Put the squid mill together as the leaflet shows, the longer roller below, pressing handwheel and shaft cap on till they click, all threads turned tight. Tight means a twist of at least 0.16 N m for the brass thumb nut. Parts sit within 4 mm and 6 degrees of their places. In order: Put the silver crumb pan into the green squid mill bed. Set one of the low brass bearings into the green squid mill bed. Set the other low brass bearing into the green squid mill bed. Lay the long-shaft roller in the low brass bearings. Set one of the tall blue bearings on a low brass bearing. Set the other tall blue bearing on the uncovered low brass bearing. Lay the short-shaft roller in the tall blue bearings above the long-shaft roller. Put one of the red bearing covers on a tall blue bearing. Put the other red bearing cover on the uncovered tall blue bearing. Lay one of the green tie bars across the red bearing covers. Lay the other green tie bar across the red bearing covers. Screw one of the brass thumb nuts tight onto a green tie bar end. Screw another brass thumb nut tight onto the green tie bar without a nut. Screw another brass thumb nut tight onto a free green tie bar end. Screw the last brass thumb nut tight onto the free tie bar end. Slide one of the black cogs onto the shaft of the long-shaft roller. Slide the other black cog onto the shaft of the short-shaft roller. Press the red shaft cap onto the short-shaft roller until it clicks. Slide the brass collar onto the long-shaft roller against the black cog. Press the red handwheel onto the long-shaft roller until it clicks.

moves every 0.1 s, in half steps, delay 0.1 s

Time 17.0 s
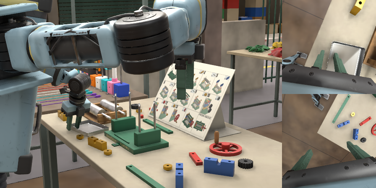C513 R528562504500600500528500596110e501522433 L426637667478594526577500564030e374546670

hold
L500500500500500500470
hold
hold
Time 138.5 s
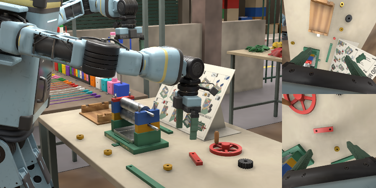C513 R537614574496600500525501403110e471544536 L487567709503600496587499549106e433509765

R539554532499516494500 L507476562
R523536519499510496500 L506484540502500501500
R513516509 L502492518502500501500
L501498504
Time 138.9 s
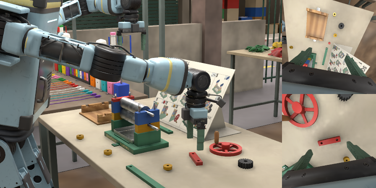C513 R544624580499600500515500401110e475550553 L489562721500600499587500549106e428511768

hold
hold
R502514500
R501532498501500498500
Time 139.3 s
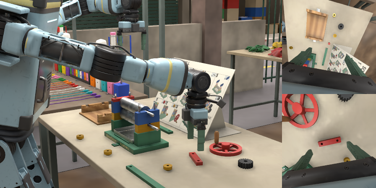C513 R545624580500600500515500401110e475550554 L489562721500600500587500549106e428511768

R500548498
R501550496
R502546500
R502536501
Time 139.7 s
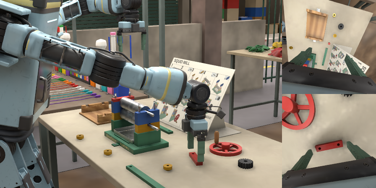C513 R545635579500600500515500401110e474555559 L489562721500600500587500549106e428511768

R500520500
R500506500
hold
R500500500500500500460
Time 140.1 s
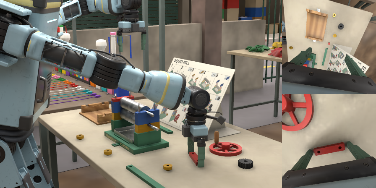C513 R545638579501600500515500401110e474557564 L489562721500600500587500549106e428511768

R500500500500500500460
R500500500500500500460
R500500500500500500490
R500500500500500500490
R500500500500500500490
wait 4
R500484500500502500500
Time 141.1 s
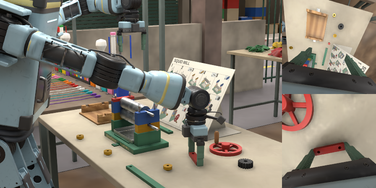C513 R545638579501600500515500401092e474557564 L489562721500600500587500549106e428511768

R500466500500506500500
R496442501500518500500
R489426507500530500500
R482418513500536500500
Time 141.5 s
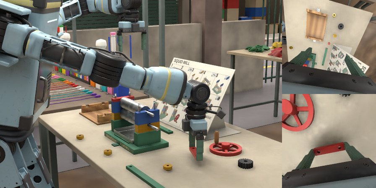C513 R544632580501600500508500400092e474554557 L489562721500600500587500549106e428511768

R474420521500536502500
R467426527500538502500
R464428531500538500500
R459434535500538500500
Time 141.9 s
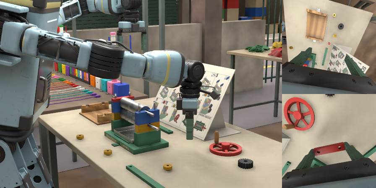C513 R539614584501600500481500402092e474546545 L489562721500600500587500549106e428511768

R454438538500538502500e501468477
R450442541500538502500
R448448542500538502500
R446452546500540500500
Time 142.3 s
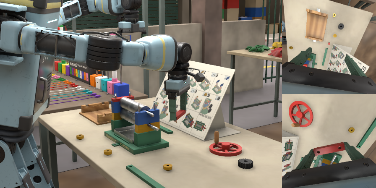C513 R530601592501600500454500411092e474539539 L489563721500600500587500549106e428511768

R442458547500540500500
R440464548500538502500
R438470548500538502500
R437480546500538500500
